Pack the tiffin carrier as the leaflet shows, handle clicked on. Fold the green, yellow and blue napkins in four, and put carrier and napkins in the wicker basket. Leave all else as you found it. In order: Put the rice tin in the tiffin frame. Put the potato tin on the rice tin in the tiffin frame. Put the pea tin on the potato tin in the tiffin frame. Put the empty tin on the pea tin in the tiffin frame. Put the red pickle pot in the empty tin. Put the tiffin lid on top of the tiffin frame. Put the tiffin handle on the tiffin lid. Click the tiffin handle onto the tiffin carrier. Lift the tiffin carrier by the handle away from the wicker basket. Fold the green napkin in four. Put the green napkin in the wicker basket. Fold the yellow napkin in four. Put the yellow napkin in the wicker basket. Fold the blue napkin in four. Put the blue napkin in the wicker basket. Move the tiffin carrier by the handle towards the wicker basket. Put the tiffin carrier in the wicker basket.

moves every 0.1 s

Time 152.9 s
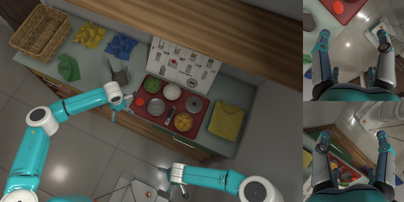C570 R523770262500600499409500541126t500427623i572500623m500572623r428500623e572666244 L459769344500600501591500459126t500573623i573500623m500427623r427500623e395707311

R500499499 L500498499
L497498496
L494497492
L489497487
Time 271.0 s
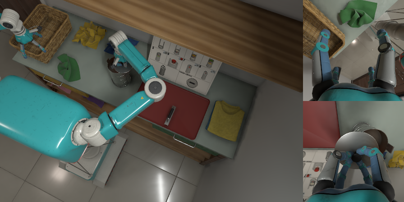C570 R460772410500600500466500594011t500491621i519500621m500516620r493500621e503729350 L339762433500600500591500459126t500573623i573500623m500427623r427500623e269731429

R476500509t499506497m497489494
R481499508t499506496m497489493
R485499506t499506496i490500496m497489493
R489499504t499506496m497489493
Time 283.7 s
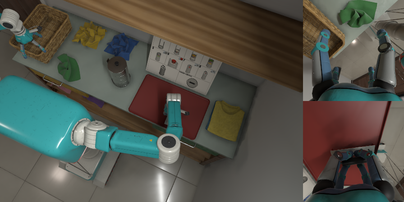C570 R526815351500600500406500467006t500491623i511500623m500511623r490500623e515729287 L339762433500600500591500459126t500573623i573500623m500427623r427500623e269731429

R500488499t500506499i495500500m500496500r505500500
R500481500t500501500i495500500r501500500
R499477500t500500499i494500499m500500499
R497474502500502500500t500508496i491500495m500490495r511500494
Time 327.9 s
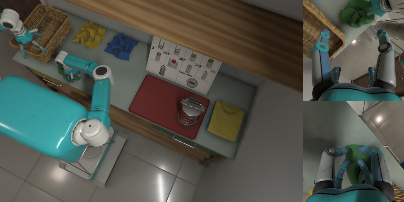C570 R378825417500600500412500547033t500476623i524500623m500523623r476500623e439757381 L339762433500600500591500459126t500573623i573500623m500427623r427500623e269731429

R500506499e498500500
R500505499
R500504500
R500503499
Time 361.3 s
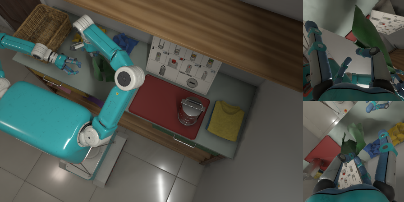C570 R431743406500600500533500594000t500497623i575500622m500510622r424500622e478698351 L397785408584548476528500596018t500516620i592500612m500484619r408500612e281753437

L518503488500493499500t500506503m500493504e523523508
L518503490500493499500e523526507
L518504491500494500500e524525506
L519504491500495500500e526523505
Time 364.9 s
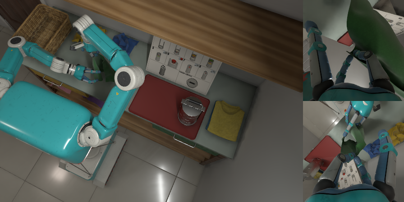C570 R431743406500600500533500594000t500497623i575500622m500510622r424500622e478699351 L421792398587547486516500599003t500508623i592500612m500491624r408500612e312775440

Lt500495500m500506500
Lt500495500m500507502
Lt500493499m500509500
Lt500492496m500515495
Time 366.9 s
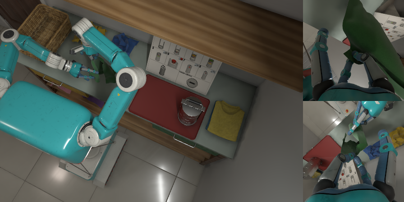C570 R430744402500600500527500596000t500497623i575500622m500510622r424500622e480698350 L414787399580558484521499598000t500503624i576500622m500496627r424500622e309760443

R497501489500495500500 L483487501502503510500
R497502489500495500500 L484487501502503510500
R498502489500496500500 L484487502503503510500
R497502490500496500500 L484486502503503510500
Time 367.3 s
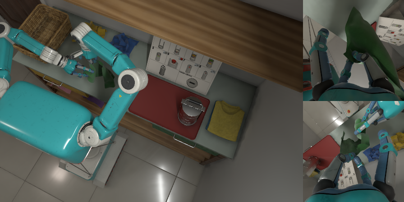C570 R429745398500600500520500598000t500497623i575500622m500510622r424500622e482699348 L407783400569570483525498597000t500503624i575500622m500496627r425500622e306748443

R497502490500495500500 L484486502502503510500
R497503490500495500500 L484487502502503510500
R498504491500496500500 L484488501503503510500
R498505491500496500500e502499496 L485488501503503510500
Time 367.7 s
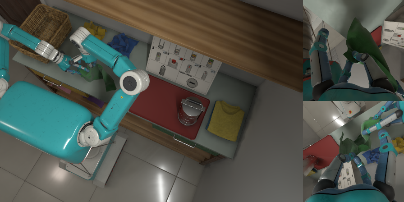C570 R428747394500600500513500599000t500497623i575500622m500510622r424500622e483699347 L400778401557580484529499596000t500503624i575500622m500496627r425500622e304739442

R497505491500496500500 L486487501502503510500
R497505491500496500500 L486487500502503510500
R497506492500496500500 L486489500503503510500
R498507493500496500500 L488490501503503510500
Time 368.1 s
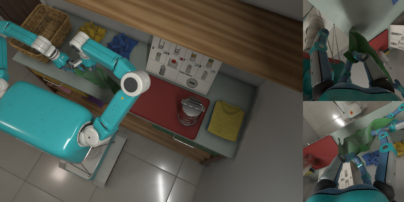C570 R427750390500600500507500600000t500497623i575500622m500510622r424500622e484699346 L393773402544588485533500594000t500503624i575500622m500496627r425500622e304732441

R497507492500497500500 L489489500504502510500e506483496
R497508492500497500500 L489490499504502510500e506483496
R497508492500496500500 L490491499504502510500
R497508493500496500500 L490491500504502510500
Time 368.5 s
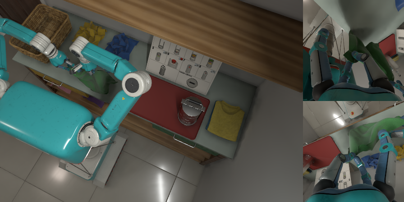C570 R426754387500600500502500600000t500497623i575500622m500510622r424500622e485700346 L388770402530595489536499593000t500503624i575500622m500496627r425500622e307726439

R498508494500497500500 L491491499504502510500
R498508493500497500500 L491491499504502509500
R497508493500496500500 L491491499503502509500t500472477
R497508494500496500500 L492492499503502509500
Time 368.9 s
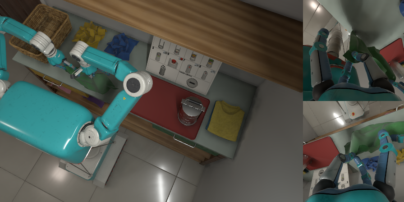C570 R425758385500600500497500600000t500497623i575500622m500510622r424500622e486701346 L384766402516598493539500592000t500503624i575500622m500496627r425500622e311721437

R498507494500497500500 L493493499503502508500
R498505494500498500500 L494493499503501507500
R498504495500498500500 L494494499503501506500
R498504496500498500500 L495495498502501505500
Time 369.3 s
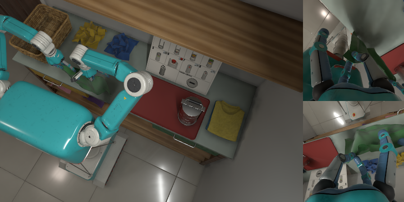C570 R424761383500600500493500600000t500497623i575500622m500510622r424500622e487702347 L381764402506600498541500591000t500503624i575500622m500496627r425500622e314717436

R499503497 L496496499502501504500
R499502497500499500500 L497497500501500504500
L498497499501500503500
R499500499500499500500
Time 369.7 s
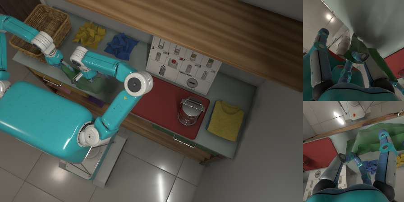C570 R424763382500600500491500600000t500497623i575500622m500510622r424500622e487702347 L380763403500600500542500591000t500503624i575500622m500496627r425500622e315716435

hold
hold
hold
hold
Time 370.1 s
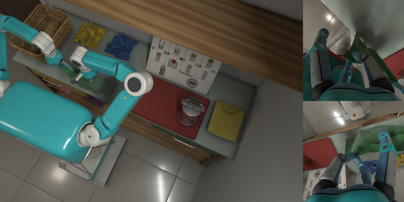C570 R424763382500600500490500600000t500497623i575500622m500510622r424500622e487703347 L380763402500600500542500591000t500503624i575500622m500496627r425500622e316716435

hold
hold
hold
hold
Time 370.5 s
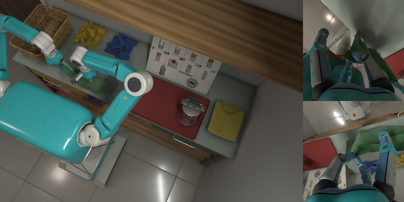C570 R424763382500600500490500600000t500497623i575500622m500510622r424500622e487703347 L380763402500600500542500591000t500503624i575500622m500496627r425500622e316716435

hold
hold
hold
hold
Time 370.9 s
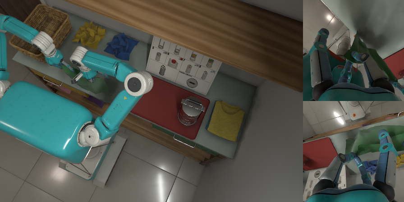C570 R424763382500600500490500600000t500497623i575500622m500510622r424500622e487703347 L380763402500600500542500591000t500503624i575500622m500496627r425500622e316716435

hold
hold
hold
hold
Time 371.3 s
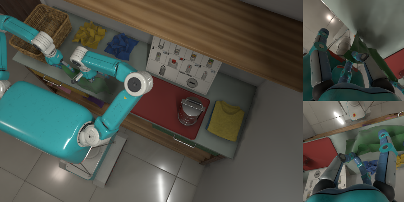C570 R424763382500600500490500600000t500497623i575500622m500510622r424500622e487703347 L380763402500600500542500591000t500503624i575500622m500496627r425500622e316716435

hold
hold
hold
hold
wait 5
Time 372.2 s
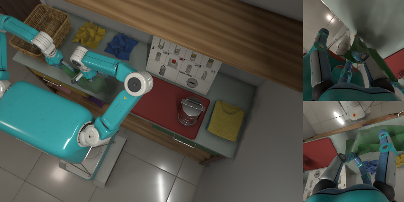C570 R424763382500600500490500600000t500497623i575500622m500510622r424500622e487703347 L380763402500600500542500591000t500503624i575500622m500496627r425500622e316716435

R501501500500501500500 L499502501
R503505501500502500500 L499505502
R504509502500503500500 L498509504
R505512503501504500500 L498512507
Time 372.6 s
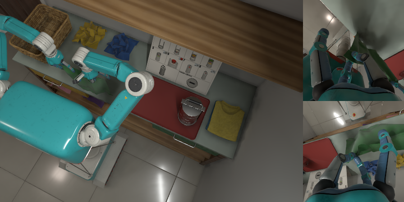C570 R425766383500600500494500600000t500497623i575500622m500510622r424500622e488704347 L379766404500600500542500591000t500503624i575500622m500496627r425500622e315717436

R507515506501505500500 L499515509500500499500
R508517508500505500500e503506503 L500517511
R508517510 L502517513
R507516513 L504516514
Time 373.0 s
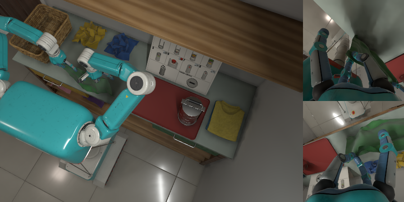C570 R429774387500600500499500600000t500497623i575500622m500510622r424500622e489707349 L380774410501600500542500591000t500503624i575500622m500496627r425500622e313722438

R507516514 L506515514
R507515515 L507515515
R507514516 L507515516
R507514516 L507515516
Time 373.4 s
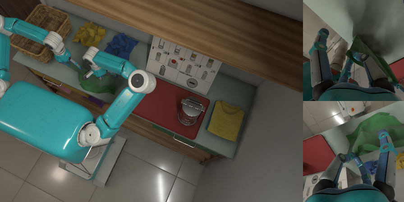C570 R432781394500600500499500600000t500497623i575500622m500510622r424500622e490712353 L383781417501600500542500591000t500503624i575500622m500496627r425500622e314727440

R507514515 L506514515
R507514516 L507514515
R507513516 L507513516
R507513516 L507513517
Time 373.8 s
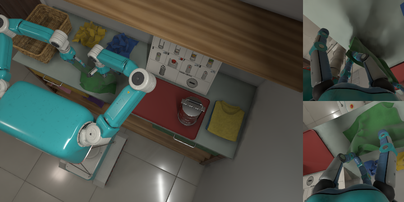C570 R435787401500600500499500600000t500497623i575500622m500510622r424500622e490717356 L386787424500600500542500591000t500503624i575500622m500496627r425500622e316732441

R508513516e497507507 L507512516
R508512517e497507507 L508512516
R508511517 L507512517
R508511517 L508511518
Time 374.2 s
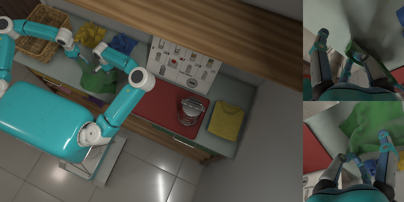C570 R439793409500600500499500600000t500497623i575500622m500510622r424500622e489720359 L390793431500600500542500591000t500503624i575500622m500496627r425500622e318736442

R508510518 L508510518
R508510518 L508510518
R508510518 L508510518
R508510518 L508510518
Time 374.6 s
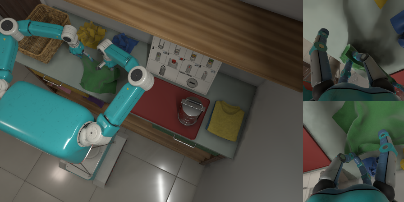C570 R442798417499600500499500600000t500497623i575500622m500510622r424500622e488725363 L394798440500600500542500591000t500503624i575500622m500496627r425500622e321740442

R509509518 L508510518
R509509518 L508510518
R508510518501500499500 L508510518
R508510518 L508510518
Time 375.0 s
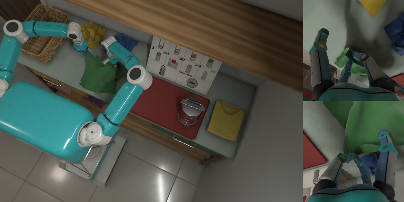C570 R446803426500600500499500600000t500497623i575500622m500510622r424500622e486731367 L398803448500600500542500591000t500503624i575500622m500496627r425500622e325744442

R508510518 L508509518
R508509518e491508509 L508509518
R507508516 L507509517
R506506515 L506507514
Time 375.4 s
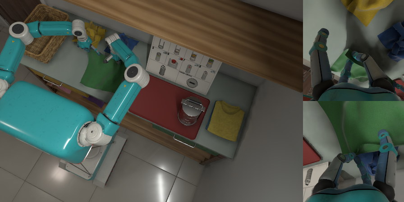C570 R450808433500600500499500600000t500497623i575500622m500510622r424500622e483735370 L401808456500600500542500591000t500503624i575500622m500496627r425500622e330747442

R506506512 L505505511
R504504509 L504504509
R503503506 L503503507
R502501504 L502502504
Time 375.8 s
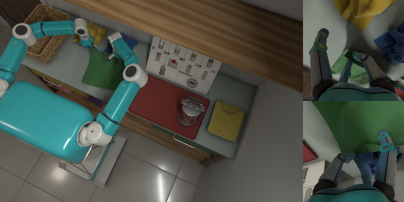C570 R452810437500600500499500600000t500497623i575500622m500510622r424500622e481738373 L403810460500600500542500591000t500503624i575500622m500496627r425500622e333749441

R501500502 L501500502
hold
hold
hold
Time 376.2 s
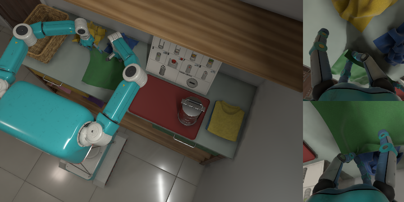C570 R452810438500600501499499600000t500497623i575500622m500510622r424500622e480739373 L403810460500600500542500591000t500503624i575500622m500496627r425500622e333749441

hold
hold
R500497498 L499497497
R500496496 L499496494
R499495493 L499494492
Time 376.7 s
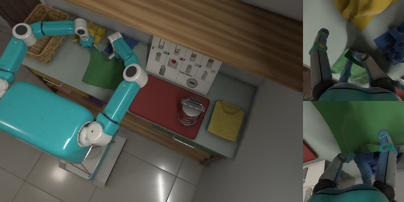C570 R452810437500600501499499600000t500497623i575500622m500510622r424500622e481738373 L403810459501600500542500591000t500503624i575500622m500496627r425500622e333749441

R499494491 L499493490
R499493490 L498492487
R499492488499500500500 L498491484
R498492488499499500500 L498490483
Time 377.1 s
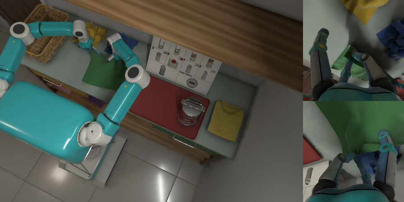C570 R452807432500600500499500600000t500497623i575500622m500510622r424500622e483736370 L402807453501600500542500591000t500503624i575500622m500496627r425500622e331747441

R498494488500497500500 L498490483
R498495489500496500500 L497492483501499500500
R498496489499495500500 L497493483502498499500
R498497489499494500500 L496493483503497499500
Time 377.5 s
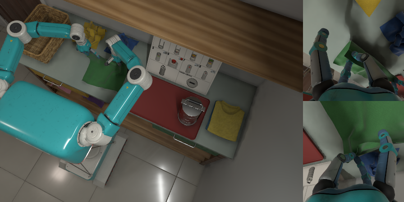C570 R451806428500600499493501600000t500497623i575500622m500510622r424500622e486734368 L401804446502600502540497592000t500503624i575500622m500496627r425500622e329744442

R498498489500494500500 L496494483503497499500e494491499
R498499488500494500500 L496496483504497499500
R497501488500494500500e504495495 L496498483504497499500
R497503488500495500500 L496500483504497499500
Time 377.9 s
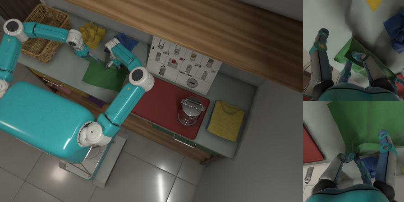C570 R450806423500600500484500599000t500497623i575500622m500510622r424500622e488732366 L399803439503600508536491593000t500502624i575500622m500496627r425500622e326741442

R497504488500495500500 L496502483505497498500
R497506487500494500500 L496505483505497498500
R497506487500494500500 L496507484505498499500
R497506487500495500500 L495508485505498499500
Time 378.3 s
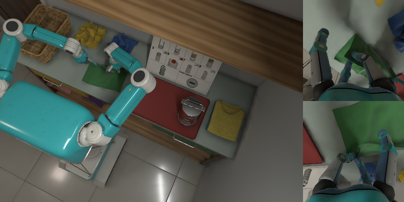C570 R449809418500600500475500597000t500497623i575500622m500510622r424500622e490733364 L398806433505599516532483593000t500502623i575500622m500496627r425500622e326741442

R497506488500495500500 L496508485505497498500
R497506488500494500500 L496508484505497498500
R497506488499494500500 L496508484504498498500
R497507487499495500500 L496508485504498499500
